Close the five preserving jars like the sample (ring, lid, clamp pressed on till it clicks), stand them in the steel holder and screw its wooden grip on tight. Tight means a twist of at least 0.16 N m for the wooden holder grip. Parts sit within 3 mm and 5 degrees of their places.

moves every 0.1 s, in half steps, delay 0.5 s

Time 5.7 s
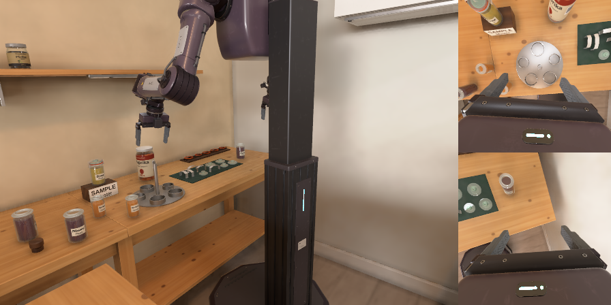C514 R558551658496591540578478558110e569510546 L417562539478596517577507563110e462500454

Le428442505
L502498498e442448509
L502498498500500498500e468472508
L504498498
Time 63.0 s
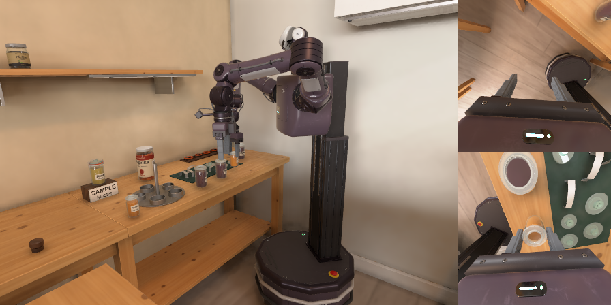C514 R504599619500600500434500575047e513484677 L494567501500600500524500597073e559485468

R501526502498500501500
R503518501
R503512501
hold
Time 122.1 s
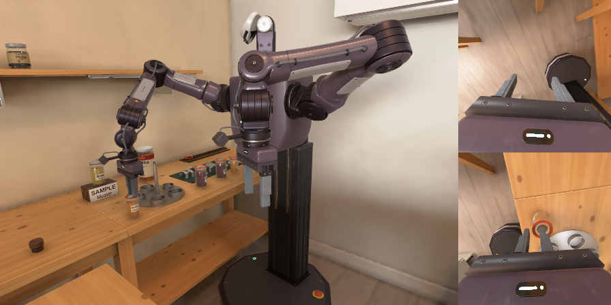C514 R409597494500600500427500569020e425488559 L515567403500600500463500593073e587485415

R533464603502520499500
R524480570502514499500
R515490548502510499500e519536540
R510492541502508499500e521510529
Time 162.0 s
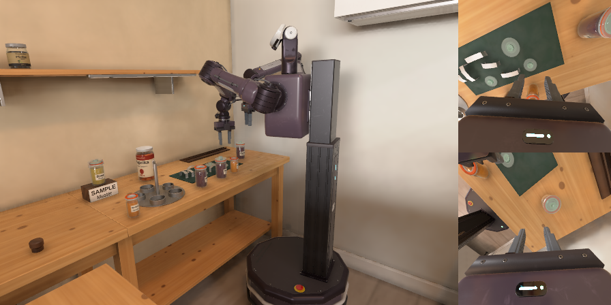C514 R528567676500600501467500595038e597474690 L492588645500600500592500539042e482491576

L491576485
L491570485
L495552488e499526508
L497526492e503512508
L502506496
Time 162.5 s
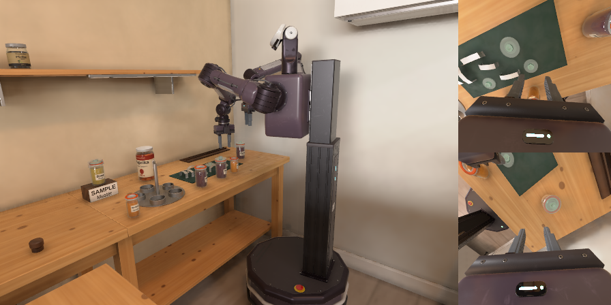C514 R528567676500600501467500595038e597474690 L490597644500600500592500539042e480496576

hold
hold
hold
L500516498
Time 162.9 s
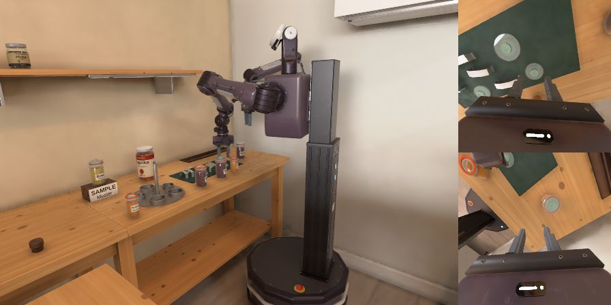C514 R528567676500600501467500595038e597474690 L489609642500600500592500539042e479502577

L498534498
L500538498
L500530498
L502520498
L502512498
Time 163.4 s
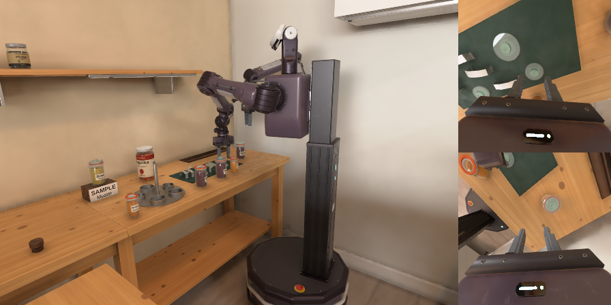C514 R528567676500600501467500595038e597474690 L489609642500600500592500539042e479503578

L502506498
hold
hold
L500498498500500500470
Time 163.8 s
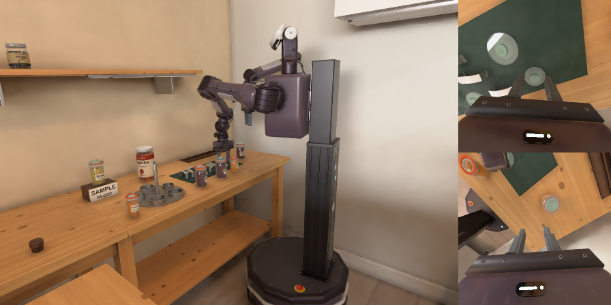C514 R528567676500600501467500595038e597474690 L489617642500600500592500539042e479508579

hold
hold
hold
hold
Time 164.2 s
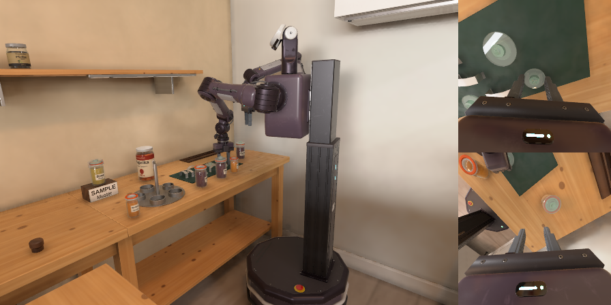C514 R528567676500600501467500595038e597474690 L489618642500600500592500539042e479509579

hold
hold
hold
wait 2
L500476498
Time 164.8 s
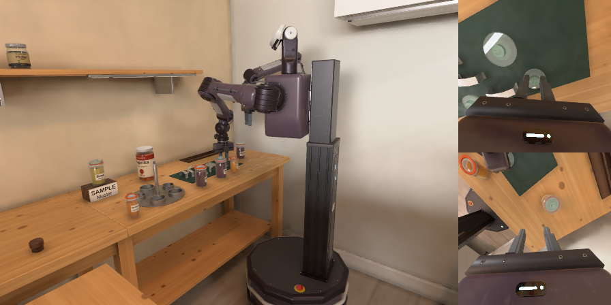C514 R528567676500600501467500595038e597474690 L489618642500600500592500539021e479509579

L501452494
L512434481500506500500e496452482
L523426464498512500500
L531422451500516500500
L537426442500518500500
L538438436498520500500
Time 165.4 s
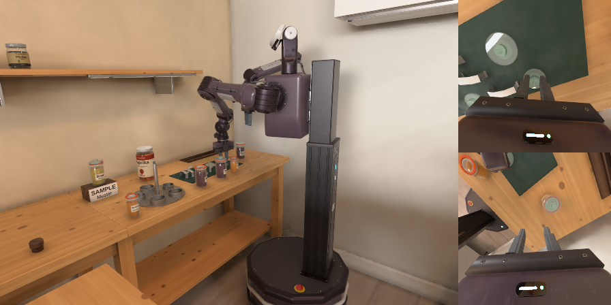C514 R528567676500600501467500595038e597474690 L489613642500600500592500539021e479506578

L542454434498520498500e496460458
L537470442500518498500
L528480455500514500500
L516490474498508500500
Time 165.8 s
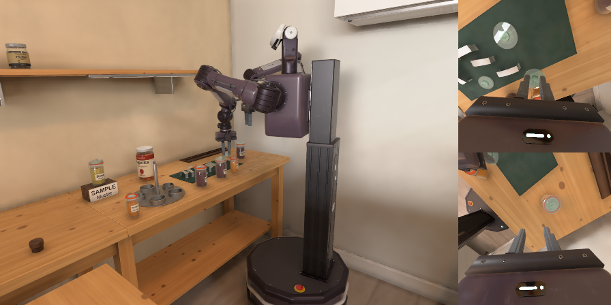C514 R528567676500600501467500595038e597473690 L495597633499600501596500528021e476493569

hold
L502500498
hold
hold
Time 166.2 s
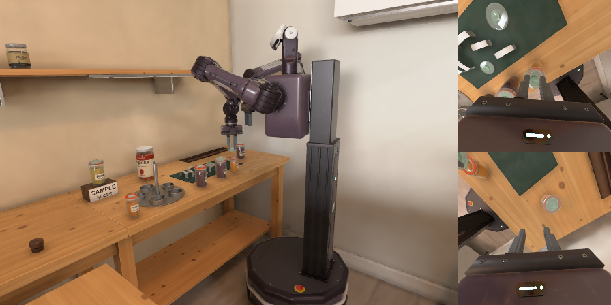C514 R528567676500600501468500595038e597474690 L503590621500600500599500515021e475486560

L502514498502500500500
L502528498
L500534498502500500500
L500532498
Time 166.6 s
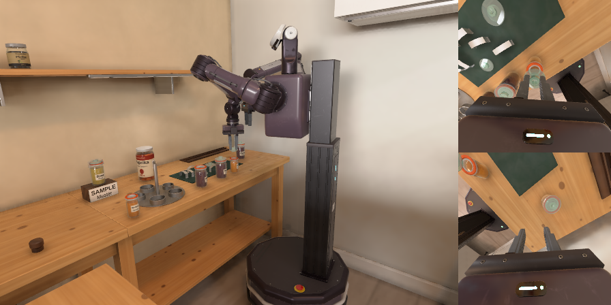C514 R528567676500600501468500595038e597474690 L503590620500600499599500514021e475486560

L502528498
L502524498
L500516498
L500512498
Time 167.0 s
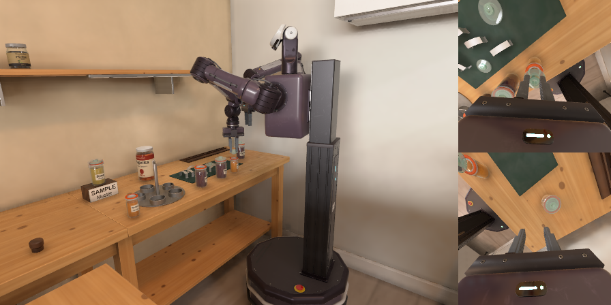C514 R528567676500600501467500595038e597474690 L503595620500600500599500514021e474489562

hold
hold
hold
L502502498500500500517
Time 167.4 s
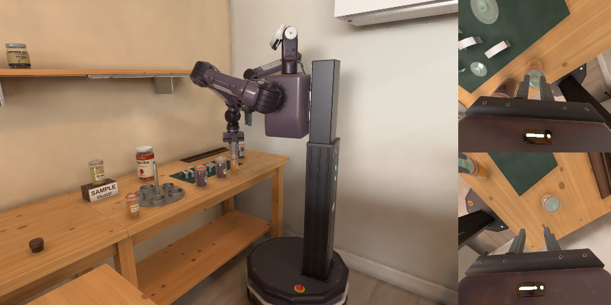C514 R528567676500600501467500595038e597474690 L503600620500600500599500514021e473493563

hold
hold
hold
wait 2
L500498496
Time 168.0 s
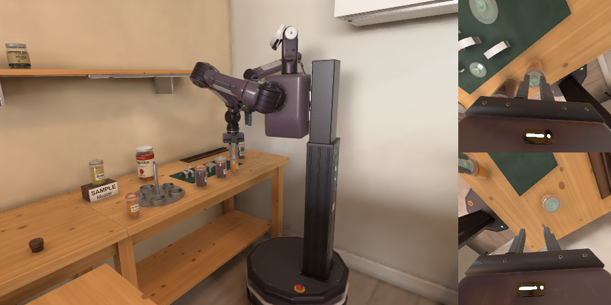C514 R528567676500600501467500595038e597474690 L503601620500600500599500514021e473493564

L500476496e503482494
L496456500500500500505e507470489
L472468523e506484497
L446494543e505504514
L431516555e507518527
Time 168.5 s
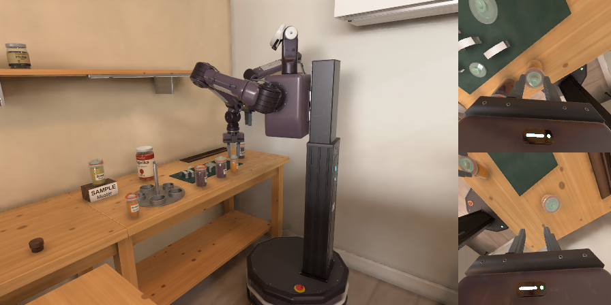C514 R528567676500600501467500595038e597474690 L503601620500600500599500514038e473493564

L427530557e510524537
L427536557
L429534557
L433534553
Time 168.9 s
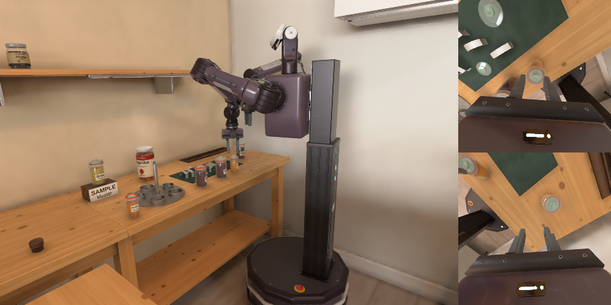C514 R528567676500600501467499595038e597474690 L499595623500600500599500514038e475490563

L437532550
L448526541
L463518530e515540531
L481508514
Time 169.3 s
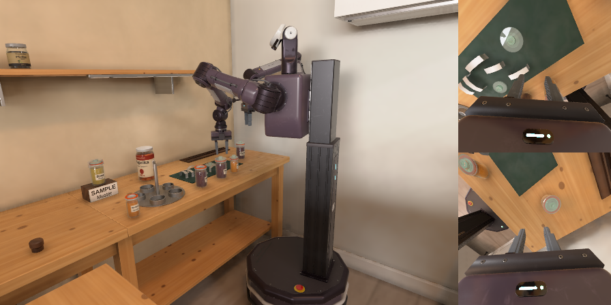C514 R528567676500600501467500595038e597474690 L483602636500600500599500514043e477496572

L494500503
hold
hold
hold
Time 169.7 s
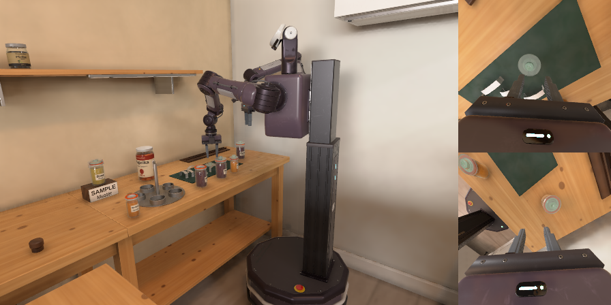C514 R528567676500600501467500595038e597474690 L470608647500600500599500514043e481505580

L500518498e501524506
L498536498500500498500e497544506
L500540496
L500530496
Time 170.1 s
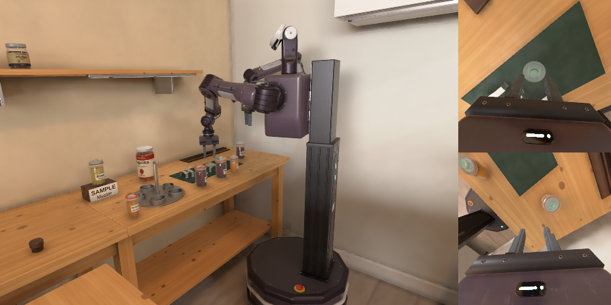C514 R528567676500600501467500595038e597474690 L468609648500600500599500514043e481506581

L502520498
L502514498
hold
hold
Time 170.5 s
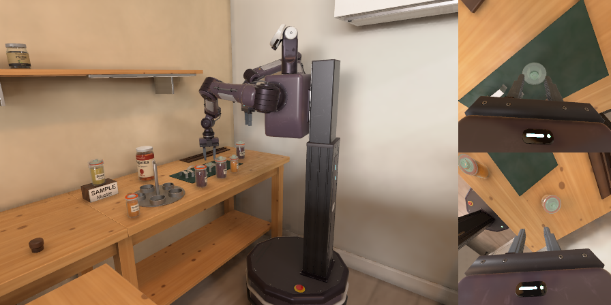C514 R528567676500600501467500595038e597473690 L468614648501600500599499514043e480512581

L500500496500500500469
hold
hold
hold
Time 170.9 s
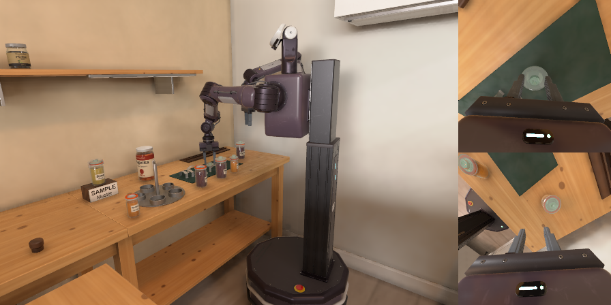C514 R528567676500600501467500595038e597473690 L468618648501600500599499514043e481514582

hold
hold
L502500498
hold
hold
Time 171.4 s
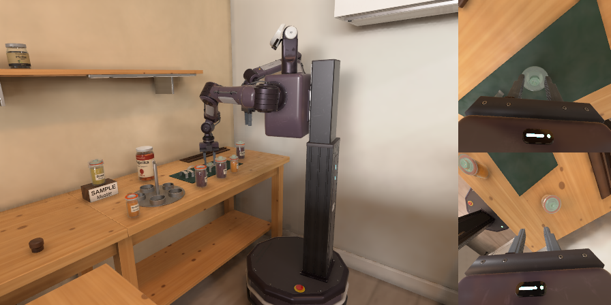C514 R528567676500600501467500595038e597473690 L468618648500600500599500514027e481514582

hold
L502478498
L501454490
L496444458
L497448422
L494452396
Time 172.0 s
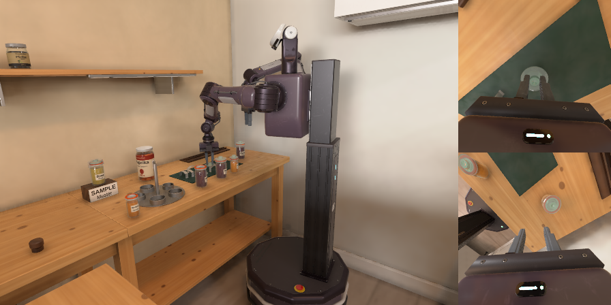C514 R528567676500600501467500595038e597473690 L468618648500600500599500514021e481514582

L493458386
L493462384
L493462386
L493460386e488466395
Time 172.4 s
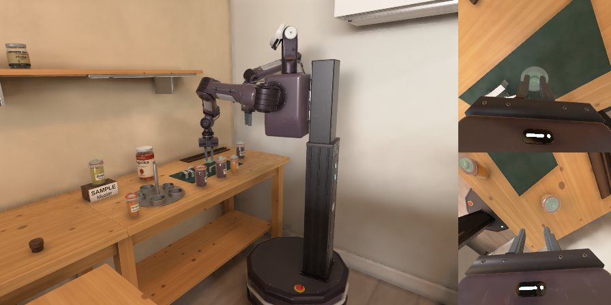C514 R528567676500600500467500595038e597473690 L467608640500600500599500514021e474506572

L493462384e498466392
L493462382
L493462384
L491466388
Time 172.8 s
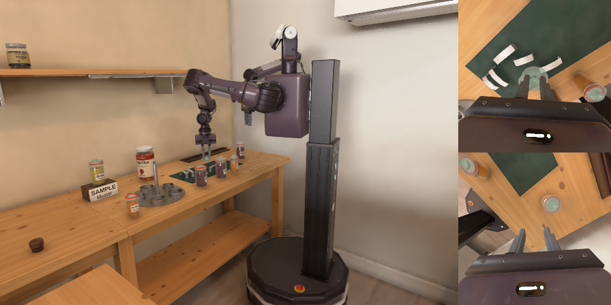C514 R528567676500600501467500595038e597474690 L466600615500600500599500514021e466498547

L492470398
L494476414e526500419
L496482436
L499490466
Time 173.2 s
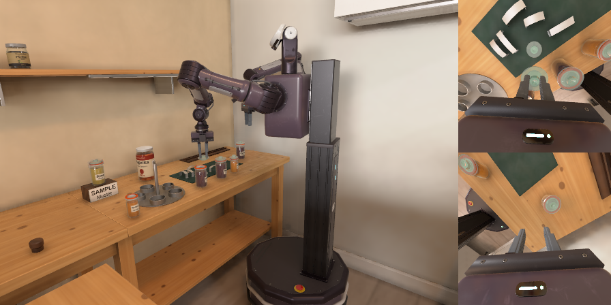C514 R528567676500600501467500595038e598474690 L464591590500600501599500514021e467493522

hold
hold
L502498500
hold
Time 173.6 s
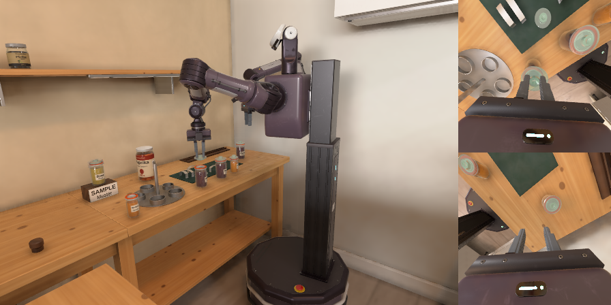C514 R528567676500600501467500595038e597474690 L463586572501600500599499514021e473493502

hold
hold
hold
L500520500
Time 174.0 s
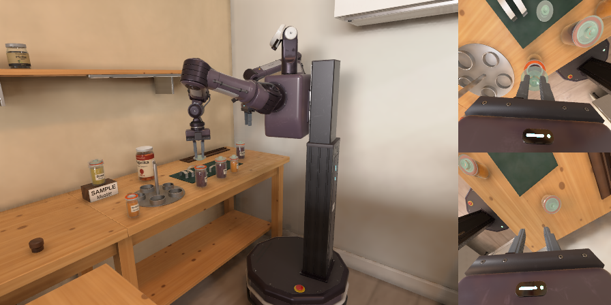C514 R527567676501600501467500595038e597474690 L463586571501600500599499514021e473493502

L502540500500500502500
L502544498
L502536500
L502524500
L502516500
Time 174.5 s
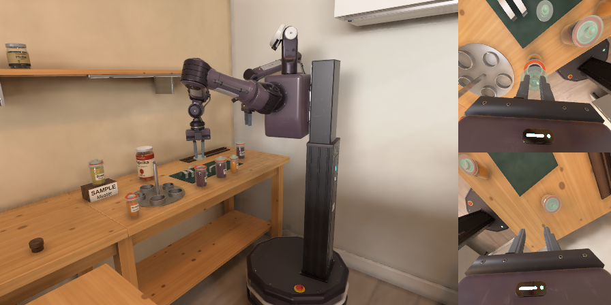C514 R528567676500600501467499595038e597474690 L463586571501600500599499514021e473494502

L502508498
hold
hold
L502502498500500500517
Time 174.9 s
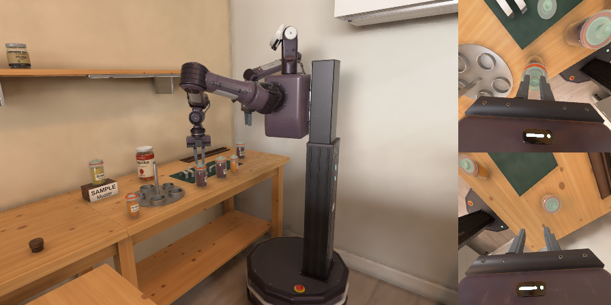C514 R527567676500600501467499595038e597474690 L463595571500600500599500514021e471497504

hold
hold
hold
hold
L502502498
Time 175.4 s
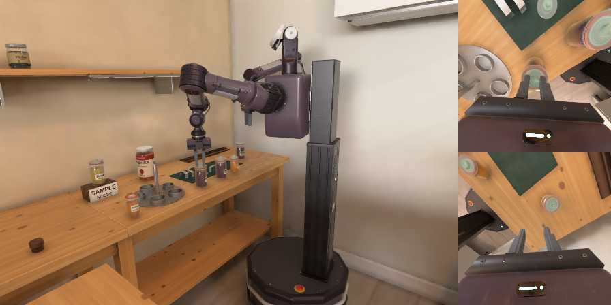C514 R528567676500600501467500595038e597474690 L463596571500600500599500514021e471498504

L502498498
L502478498e504486500
L500458504500500500505
L501472532
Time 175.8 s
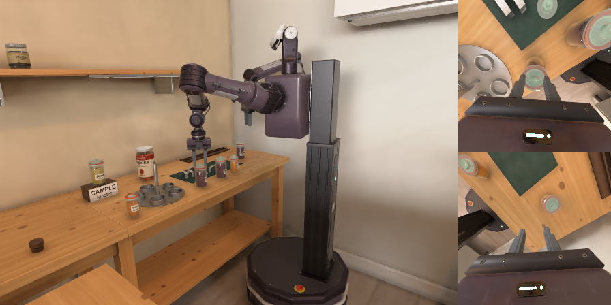C514 R528567676500600501467500595038e597474690 L463597571500600500599500514038e471498504

L500502562
L499526578
L500538580
L501542578e481514590
L501542574e486516588
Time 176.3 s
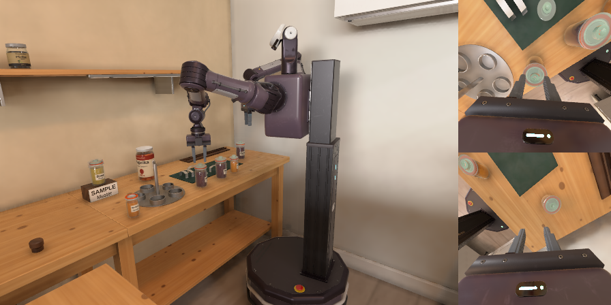C514 R528567676500600501467499595038e597474690 L463591573500600500599500514038e471495505

L501540570502500500500e492522583
L500538566
L501530554
L502522540
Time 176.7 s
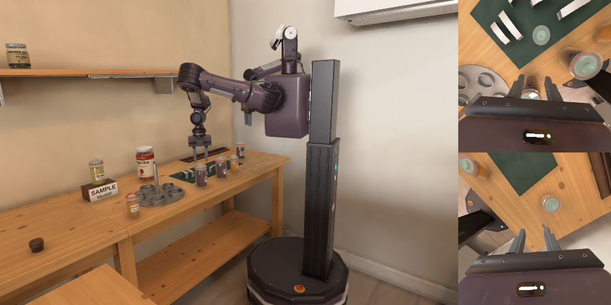C514 R527567676501600501467500595038e597474690 L462599591500600499599500514043e465496525

L500510520
L501502506
hold
hold
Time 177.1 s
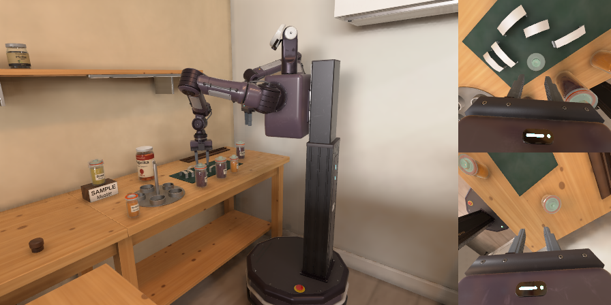C514 R528567676500600501467500595038e597474690 L462607605501600500599500514043e464501541

hold
L500518498
L498536498
L500538498
